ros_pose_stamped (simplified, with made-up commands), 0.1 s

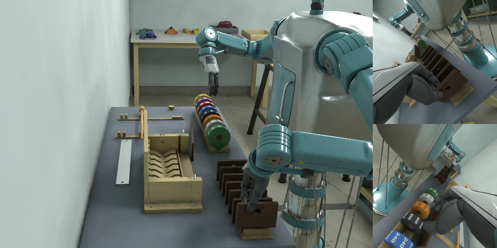R 294 -343 174, 0 0 -100, -2 100 0, 40, tips 15 19 124, 24 74 125, 6 74 125. L 296 372 88, 13 -1 -99, -1 100 -1, 7, tips 15 -35 124, 23 -57 125, 6 -56 125. Base. Camera 531 1236 601, -8 -94 -34, -100 8 3
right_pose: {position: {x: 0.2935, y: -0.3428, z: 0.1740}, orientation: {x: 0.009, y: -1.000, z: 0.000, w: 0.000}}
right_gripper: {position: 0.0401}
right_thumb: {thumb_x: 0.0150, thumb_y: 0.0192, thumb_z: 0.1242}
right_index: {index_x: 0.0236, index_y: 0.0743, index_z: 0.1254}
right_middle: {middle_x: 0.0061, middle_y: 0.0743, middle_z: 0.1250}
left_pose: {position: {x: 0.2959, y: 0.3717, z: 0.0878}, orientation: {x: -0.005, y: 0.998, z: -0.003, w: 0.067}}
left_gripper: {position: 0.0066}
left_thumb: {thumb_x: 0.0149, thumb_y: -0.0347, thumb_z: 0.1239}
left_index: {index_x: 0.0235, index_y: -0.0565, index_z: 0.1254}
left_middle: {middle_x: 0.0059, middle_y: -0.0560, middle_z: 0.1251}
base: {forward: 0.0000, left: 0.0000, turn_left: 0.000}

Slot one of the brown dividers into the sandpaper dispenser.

right_pose: {position: {x: 0.2935, y: -0.3428, z: 0.1739}, orientation: {x: 0.009, y: -1.000, z: 0.000, w: 0.000}}
right_gripper: {position: 0.0404}
right_thumb: {thumb_x: 0.0152, thumb_y: 0.0197, thumb_z: 0.1244}
right_index: {index_x: 0.0236, index_y: 0.0746, index_z: 0.1254}
right_middle: {middle_x: 0.0060, middle_y: 0.0749, middle_z: 0.1252}
left_pose: {position: {x: 0.2968, y: 0.3713, z: 0.1268}, orientation: {x: -0.005, y: 0.998, z: -0.003, w: 0.066}}
left_gripper: {position: 0.0000}
left_thumb: {thumb_x: 0.0170, thumb_y: -0.0495, thumb_z: 0.1185}
left_index: {index_x: 0.0220, index_y: -0.0487, index_z: 0.1226}
left_middle: {middle_x: 0.0055, middle_y: -0.0483, middle_z: 0.1214}
base: {forward: -0.0001, left: -0.0002, turn_left: 0.000}
